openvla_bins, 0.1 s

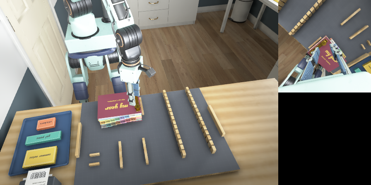R -20 17 808, 4 69 72, -30 70 -65, 44. Base. Camera 745, -5 -69 -72

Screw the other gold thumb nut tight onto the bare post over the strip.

121 115 116 128 128 128 87 128 128 128
